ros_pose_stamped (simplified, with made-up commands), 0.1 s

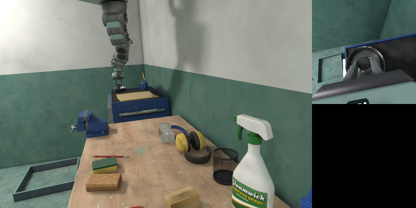R 652 499 149, 36 35 -87, 70 -71 0, 41. Base. Camera -989 -925 434, 83 50 -23, 50 -86 -7
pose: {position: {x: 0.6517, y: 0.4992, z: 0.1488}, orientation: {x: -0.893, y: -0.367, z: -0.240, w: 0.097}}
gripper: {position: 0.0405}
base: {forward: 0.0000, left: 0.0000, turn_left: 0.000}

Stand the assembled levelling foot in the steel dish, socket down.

gripper: {position: 0.0655}
